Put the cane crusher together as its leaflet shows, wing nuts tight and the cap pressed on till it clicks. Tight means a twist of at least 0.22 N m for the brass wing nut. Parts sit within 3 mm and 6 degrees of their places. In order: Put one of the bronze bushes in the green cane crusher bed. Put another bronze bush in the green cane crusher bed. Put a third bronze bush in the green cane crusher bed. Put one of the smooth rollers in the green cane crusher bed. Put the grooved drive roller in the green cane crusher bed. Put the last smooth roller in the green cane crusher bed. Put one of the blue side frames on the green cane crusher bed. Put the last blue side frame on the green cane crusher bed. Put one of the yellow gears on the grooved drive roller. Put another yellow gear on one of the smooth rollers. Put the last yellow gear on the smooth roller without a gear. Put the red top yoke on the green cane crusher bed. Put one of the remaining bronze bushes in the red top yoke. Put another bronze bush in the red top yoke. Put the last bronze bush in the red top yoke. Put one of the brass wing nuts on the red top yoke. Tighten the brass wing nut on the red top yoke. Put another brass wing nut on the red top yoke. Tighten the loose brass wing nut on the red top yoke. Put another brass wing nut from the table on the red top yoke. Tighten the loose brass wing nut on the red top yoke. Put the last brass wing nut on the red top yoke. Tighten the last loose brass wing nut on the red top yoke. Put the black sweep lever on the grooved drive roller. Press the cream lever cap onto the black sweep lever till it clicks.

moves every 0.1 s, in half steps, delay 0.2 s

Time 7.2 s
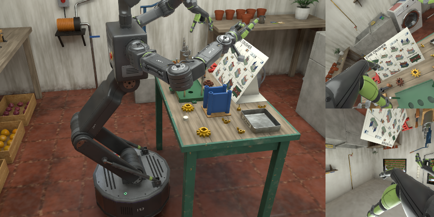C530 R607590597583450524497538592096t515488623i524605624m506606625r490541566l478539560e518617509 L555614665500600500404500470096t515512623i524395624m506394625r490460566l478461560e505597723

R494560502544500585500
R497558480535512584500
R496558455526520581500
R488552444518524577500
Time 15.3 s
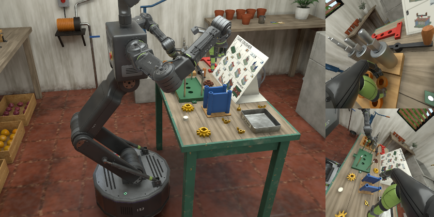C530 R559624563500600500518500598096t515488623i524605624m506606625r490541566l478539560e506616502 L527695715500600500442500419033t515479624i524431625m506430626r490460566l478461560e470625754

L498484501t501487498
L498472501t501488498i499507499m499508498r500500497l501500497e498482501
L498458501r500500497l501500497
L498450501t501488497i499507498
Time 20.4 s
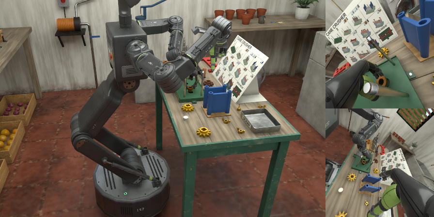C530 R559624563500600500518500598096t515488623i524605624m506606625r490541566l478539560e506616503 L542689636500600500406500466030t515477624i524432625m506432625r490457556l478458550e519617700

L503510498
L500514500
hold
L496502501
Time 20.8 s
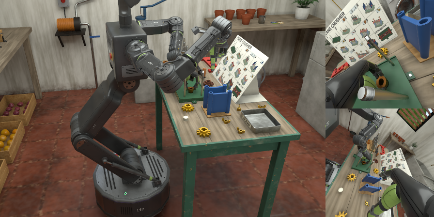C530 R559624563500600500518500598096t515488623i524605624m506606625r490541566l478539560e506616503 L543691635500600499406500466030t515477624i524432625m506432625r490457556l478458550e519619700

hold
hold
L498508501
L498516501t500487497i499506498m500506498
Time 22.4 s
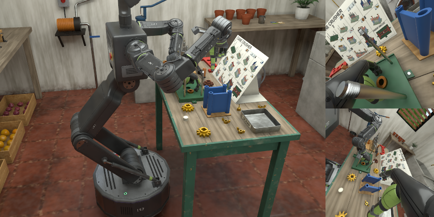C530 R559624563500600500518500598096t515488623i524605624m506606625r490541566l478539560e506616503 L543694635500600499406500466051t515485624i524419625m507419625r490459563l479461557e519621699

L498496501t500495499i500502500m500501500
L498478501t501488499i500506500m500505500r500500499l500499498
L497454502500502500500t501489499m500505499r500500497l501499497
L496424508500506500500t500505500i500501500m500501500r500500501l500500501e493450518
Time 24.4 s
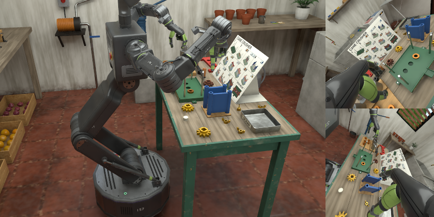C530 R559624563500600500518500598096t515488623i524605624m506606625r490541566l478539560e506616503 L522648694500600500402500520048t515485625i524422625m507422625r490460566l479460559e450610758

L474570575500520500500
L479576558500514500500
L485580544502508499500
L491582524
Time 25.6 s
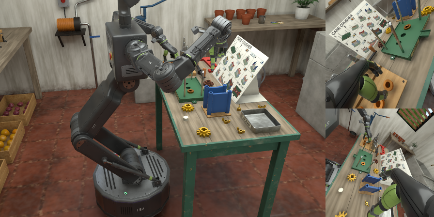C530 R558624563500600500518500598096t515488623i524605624m506606625r490541566l478539560e506616503 L514684713500600500406500535048t515485625i524422625m507422625r490460566l479460559e427622758

hold
L500498500
L502498499
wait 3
L497512502
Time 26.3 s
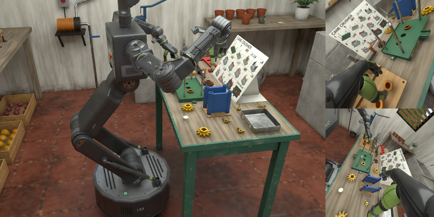C530 R559624563500600500518500598096t515488623i524605624m506606625r490541566l478539560e506616503 L515684713500600500406500535048t515485625i524422625m507422625r490460566l479460559e427622758

L495528504
L495536504
L497538502
L498534501
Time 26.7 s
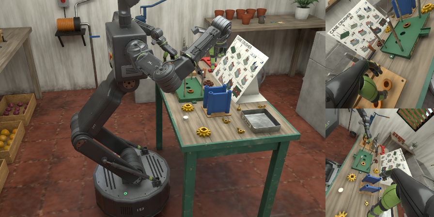C530 R558624563500600500518500598096t515488623i524605624m506606625r490541566l478539560e506616503 L514689714500600500406500535048t515485625i524422625m507422625r490460566l479460559e427622758

L498528501
L497516500
hold
hold
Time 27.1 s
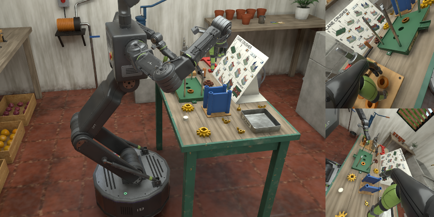C530 R559624563500600500518500598096t515488623i524605624m506606625r490541566l478539560e506616503 L514695714500600500406500535048t515485625i524422625m507422625r490460566l479460559e429623758

L500498500t500494500i500505500m500504500
hold
Lm500504500
Lt500495499i500504500m500504500
Lt500495499i500504500m500504500
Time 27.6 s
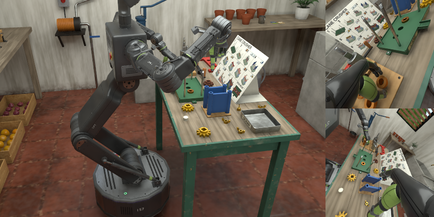C530 R558624563500600500518500598096t515488623i524605624m506606625r490541566l478539560e506616503 L514695714500600500406500535039t515480625i524426625m507425625r490460566l479460559e429623758

Lt500496500i500504500m500504500
Lt500502500i500499500m500504500
Lt500501500i499500500m500499500
Lt501494499i500503500m500502500r500500499
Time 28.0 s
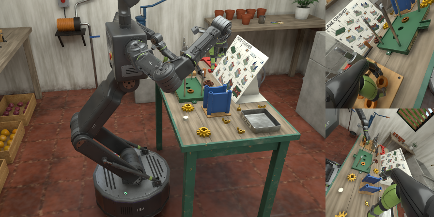C530 R558624563500600500518500598096t515488623i524605624m506606625r490541566l478539560e506616503 L514695714500600500406500535033t515477624i524429625m507429625r490460566l479460559e429623758

Lt501487497i499507499m500505498r500500497l500500497
Lt501490498i500505499m500504499l501500497
Lt501490498i499505499m499504499r500500497
L500496500i499506499m499505499r500500497l501499498
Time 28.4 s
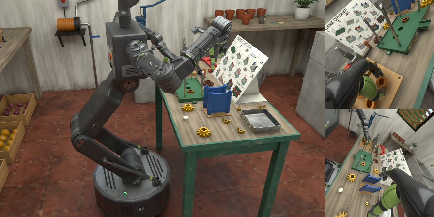C530 R558624563500600500518500598096t515488623i524605624m506606625r490541566l478539560e506616503 L514695714500600500406500535031t515476624i524430625m507430625r490460563l479460557e429623758

L500484500t501489498i499507499m500506499l500500498
L501472502t500488497m500506498r500500497l500500498
L498460501t500487497i500507498m500506498r500500497l500500498
L498450501t500486497m500507498l500499498
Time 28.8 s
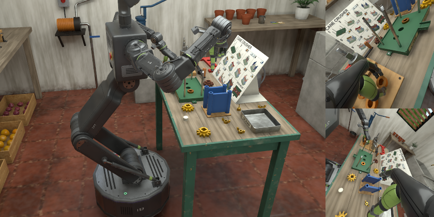C530 R559624563500600500518500598096t515488623i524605624m506606625r490541566l478539560e506616503 L514692714500600500406500534030t515476624i523431626m506431625r490460561l479460555e428623758

L500456500t501484496i499508498r500499497l500499498
L499470498t501483496m500508497l500499498
L500484500
Li499508498r499499499l500499499
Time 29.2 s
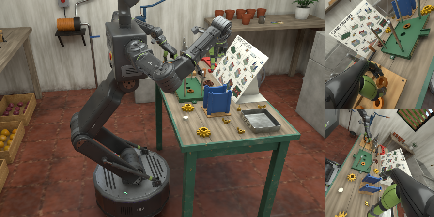C530 R558624563500600500518500598096t515488623i524605624m506606625r490541566l478539560e506616503 L514684714500600500406500535029t515475624i524431625m506430625r490459557l478459552e426622758

hold
hold
L498478501r500498499
L500452500
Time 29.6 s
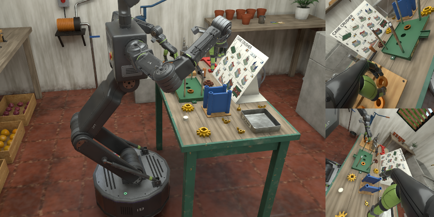C530 R559624563500600500518500598096t515488623i524605624m506606625r490541566l478539560e506616503 L514683714500600500406500535029t515475624i524431625m506431625r490458556l478458551e426622758

L504426495
L505408486
L512406469
L520414450
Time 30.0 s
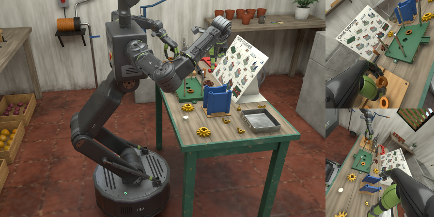C530 R558624563500600500518500598096t515488623i524605624m506606625r490541566l478539560e506616503 L514668712500600500406500534029t515475624i524431625m506431625r490457556l478458551e426620758

L528428431
L533442418
L535456411e618468494
L536466408e621462481
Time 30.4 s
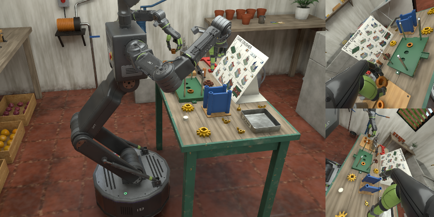C530 R558624563500600500518500598096t515488623i524605624m506606625r490541566l478539560e506616503 L520653698500600500406500534029t515475624i524431625m506431625r490457556l478458551e443617759

L536480408500500500500e620464470
L536494405
L537508402
L535524406
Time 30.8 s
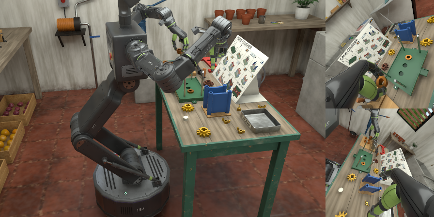C530 R559624563500600500518500598096t515488623i524605624m506606625r490541566l478539560e506616503 L529648678500600500406500534029t515475624i524431625m506431625r490457556l478458551e470609754

L533538410
L529548418
L524560432e571524444
L517570450
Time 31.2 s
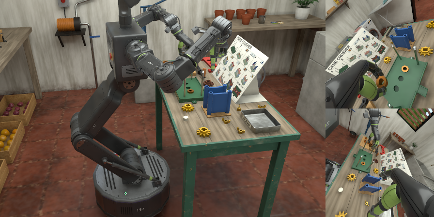C530 R559625563500600500518500598096t515488623i524605624m506606625r490541566l478539560e506616503 L537656658500600500406500534029t515475624i524431625m506431625r490457556l478458551e493611741

L508578471
L503582488
L500584497
L497580500e502548496
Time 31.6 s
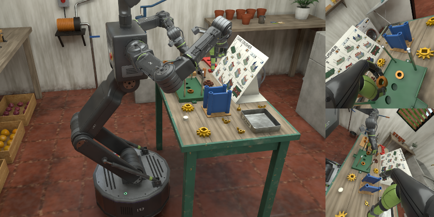C530 R559624563500600500518500598096t515488623i524605624m506606625r490541566l478539560e506616503 L540673650500600500406500534029t515475624i524431625m506431625r490457556l478458551e501620734

L496566501
L496548501
L497524502
hold
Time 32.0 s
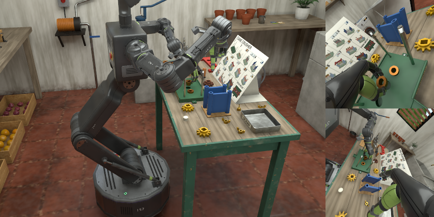C530 R559624563500600500518500598096t515488623i524605624m506606625r490541566l478539560e506616503 L540688650500600500406500534029t515475624i524431625m506431625r490457556l478458551e501629733

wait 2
L498498501
hold
L496498501
hold
L497498502
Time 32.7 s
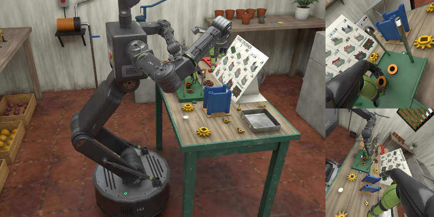C530 R559624563500600500518500598096t515488623i524605624m506606625r490541566l478539560e506616503 L540689650500600500406500534029t515475624i524431625m506431625r490457556l478458551e501630733

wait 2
L498500504t502483496i498509498
L498502504
L498510504
L498514501
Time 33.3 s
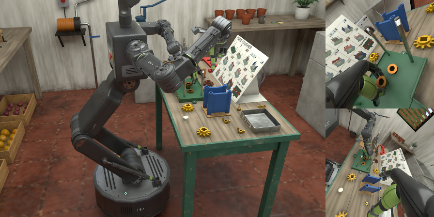C530 R559624563500600500518500598096t515488623i524605624m506606625r490541566l478539560e506616503 L540690650500600500406500534029t515475624i524431625m506431625r490457556l478458551e500631734

L498508501
hold
hold
L496508501
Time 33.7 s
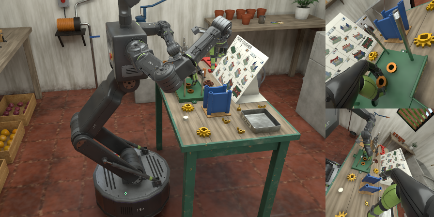C530 R559624563500600500518500598096t515488623i524605624m506606625r490541566l478539560e506616503 L540692650500600500406500534029t515475624i523431625m506431625r490457556l478458551e500632733

L496518501t501487497i499507498m500506498
L498514501t500496499i500502499m500502499
Lt500501500i500499500m500499500
Lt500503500i500497500m500497500
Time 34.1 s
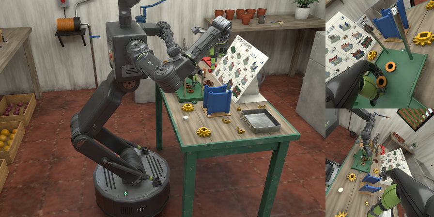C530 R559624563500600500518500598096t515488623i524605624m506606625r490541566l478539560e506616503 L540694650500600500406500534029t515476624i523431625m506431625r490457556l478458551e500634733

Lt500505500i500495500m500495500
Lt500509500i500492500m500492500r500502504l501502503
Lt500509500i500491500m500491500l500501503
Lt499508500i500492500m500492500r500502507l501502505
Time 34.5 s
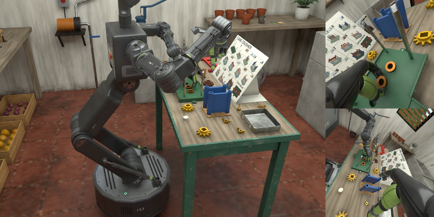C530 R559624563500600500518500598096t515488623i524605624m506606625r490541566l478539560e506616503 L540694650500600500406500534036t516478624i524428625m506427625r490457556l478458551e500634733

Lt499505500r500500504l500501503
Lm500497501r500500503l500500502
Lt500497500i500500501m500499500r500501504l500501504
Lt500489499i500504500m500503500r500501502l501500502
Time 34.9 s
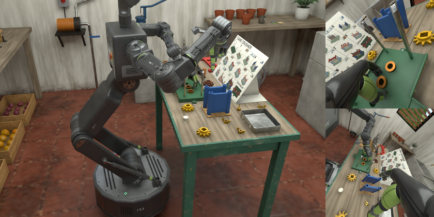C530 R559624563500600500518500598096t515488623i524605624m506606625r490541566l478539560e506616503 L540694650500600500406501534052t515486624i524419625m506419624r490459562l478460556e500634733

Lt501482498i499508500m500507500r500500498l501500499
L496498501t501482497i499509499m500508499r500500497
L496480501t500506501i500501500m500501501r500500502l500500501
L498456501t500511502r500500502l500501503
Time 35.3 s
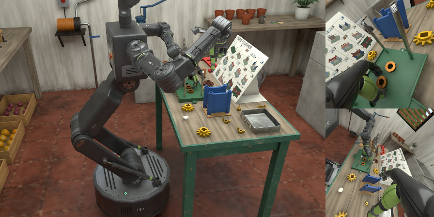C530 R559624563500600500518500598096t515488623i524605624m506606625r490541566l478539560e506616503 L540694650501600499406501534038t515476623i523423625m506424625r490459563l479460557e500634733

L500426503t500514502r500500502e505448504
L498404504t500506500r500500501e504432505
L494394515t500500499e492430513
L489398528501498502500t500499500m500498500r500500501e478432521
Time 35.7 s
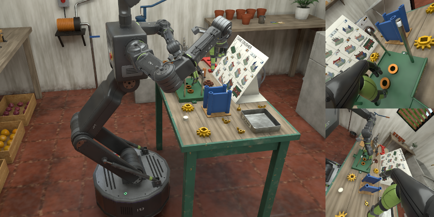C530 R559625563500600500518500598096t515488623i524605624m506606625r490541566l478539560e506616503 L540683650500600499406501534047t515485625i524423625m506423625r490460565l479461559e500624734

L485406546501488502500i500499500
L480418563500478500500m500499500
L477428575500472500500
L473442583501470502500
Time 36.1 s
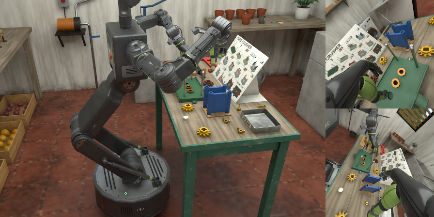C530 R559625563500600500518500598096t515488623i524605624m506606625r490541566l478539560e507616503 L538662658500600500404500529048t515485625i524422625m506421626r490460566l479461560e492612741

L472444589501472502500
L473448590500472500500e420478540
L470454593500470500500e416482535
L469460596501470502500
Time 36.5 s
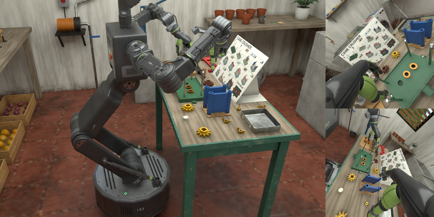C530 R559624563500600500518500598096t515488623i524605624m506606625r490541566l478539560e506616503 L532649676500600500400500508048t515485625i524422625m506422626r490460566l479461560e476606750

L469472598501470502500
L467486600500468500500
L469502601502466499500
L467516600503468500500
